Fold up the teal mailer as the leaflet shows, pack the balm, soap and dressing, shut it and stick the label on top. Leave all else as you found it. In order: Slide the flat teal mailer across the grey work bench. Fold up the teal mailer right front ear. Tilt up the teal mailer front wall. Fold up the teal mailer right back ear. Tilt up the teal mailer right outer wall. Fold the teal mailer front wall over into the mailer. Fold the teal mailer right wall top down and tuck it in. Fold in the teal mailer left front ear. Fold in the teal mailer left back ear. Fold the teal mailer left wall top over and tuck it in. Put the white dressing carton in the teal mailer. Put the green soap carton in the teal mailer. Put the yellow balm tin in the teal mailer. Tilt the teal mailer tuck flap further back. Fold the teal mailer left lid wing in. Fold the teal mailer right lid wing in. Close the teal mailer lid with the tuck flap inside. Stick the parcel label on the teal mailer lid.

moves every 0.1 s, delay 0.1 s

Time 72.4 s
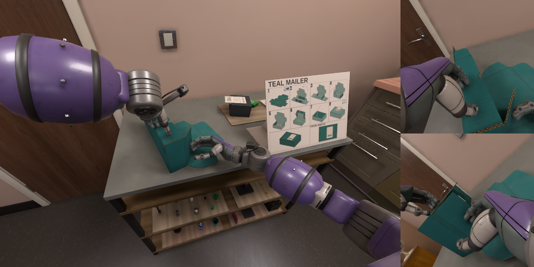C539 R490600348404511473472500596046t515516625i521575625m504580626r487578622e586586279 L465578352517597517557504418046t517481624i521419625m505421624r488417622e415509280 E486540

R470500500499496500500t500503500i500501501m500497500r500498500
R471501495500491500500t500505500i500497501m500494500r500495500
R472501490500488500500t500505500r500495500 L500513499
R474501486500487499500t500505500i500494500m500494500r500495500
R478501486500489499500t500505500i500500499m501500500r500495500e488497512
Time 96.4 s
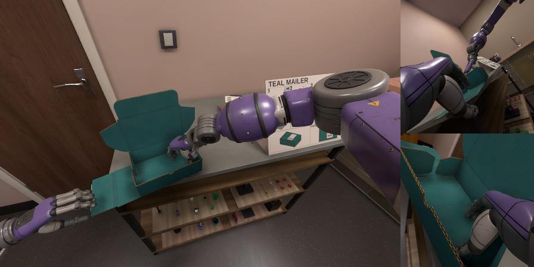C539 R478615347499600501414498551062t514507624i521582626m504585625r487586622e563534315 L413617300567561542448579468047t515484625i521422626m504422625r487422622e389581213 E486540

L500502501
hold
L502501502
L511500506e505507500
L519499510e510512500
L522495513e510512500
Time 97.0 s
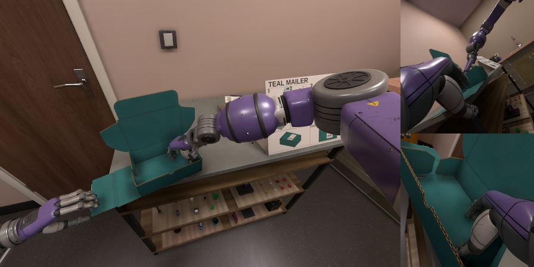C539 R478615347499600501414498551062t514507624i520582626m504585625r487586622e563534315 L416617302567562541447579468047t515484625i521422626m504422625r487422622e391583213 E486540

L519488512499500501500e506507499
L515475511498500503500e497496497
L512465512497500504500e488486498
L513463516496500506500e485481504
L517466521495500507500
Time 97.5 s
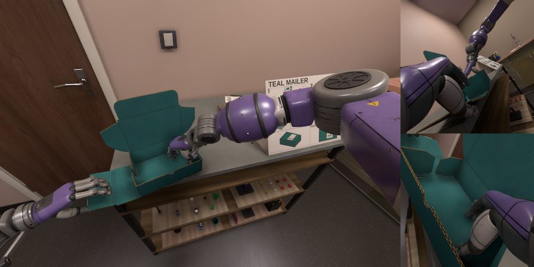C539 R478614347499600501414498551062t514507624i520582626m504585625r487586622e563534315 L425605308564566539443575465048t515485625i521422626m504422625r487422622e389580213 E486540

L521469526495500509500
L522476527494500509500t499498499
L520481524495499508500t499497499
L517487520496499506500
L514492516497500505500t499496500
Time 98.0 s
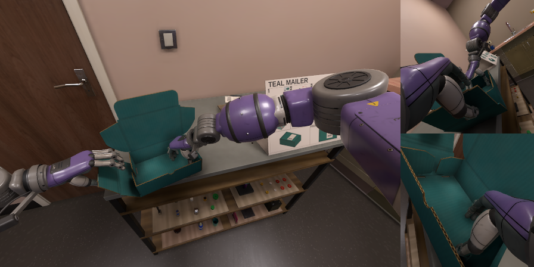C539 R478615347499600501414498551062t514507624i520582626m504585625r487586622e563534315 L434593319553578533434563459049t515486624i521422626m504422625r487422622e385574223 E486540

L510495513498500504500
L506498508t499496500
hold
hold
L509499511497500504500
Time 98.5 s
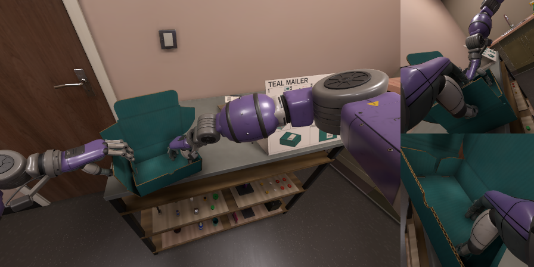C539 R478615347499600501414498551062t514507624i520582626m504585625r487586622e563534315 L439590323548582530430557457047t515484624i521422626m504422625r487422622e385573229 E486540

L515497518495501507500
L495498507497501506500e496489510
L466501488499502502500
L450501478500502500500t500499500
L448500477500502500500
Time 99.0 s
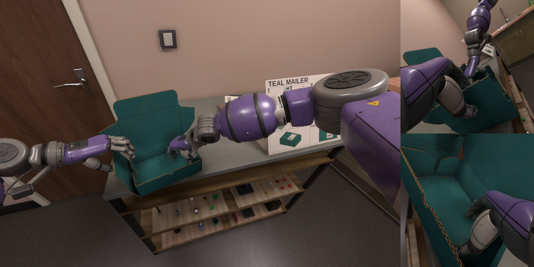C539 R478615347499600501414498551062t514507624i521582626m505585625r487586622e563534315 L433590323543587526426550456046t514483624i521422626m504422625r487422622e382568230 E486540

L450501477500503500500t500501500
L450502477e492487482
L453508479499502500500e494489487
L458517481499502500500t501501500e497496492
L475534489499502500500e503508499
